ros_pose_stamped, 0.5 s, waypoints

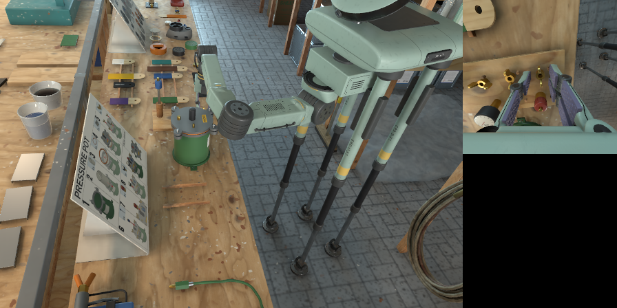R 518 -312 37, 0 1 -100, -91 41 0, 34. Base. Camera 1034 755 879, -40 -62 -67, -88 46 10
pose: {position: {x: 0.5183, y: -0.3117, z: 0.0374}, orientation: {x: -0.543, y: 0.840, z: 0.002, w: 0.003}}
gripper: {position: 0.0337}
base: {forward: 0.0000, left: 0.0000, turn_left: 0.000}

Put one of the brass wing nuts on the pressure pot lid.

pose: {position: {x: 0.5183, y: -0.3118, z: 0.0369}, orientation: {x: -0.547, y: 0.837, z: 0.001, w: -0.003}}
gripper: {position: 0.0000}
base: {forward: -0.0002, left: -0.0003, turn_left: 0.000}
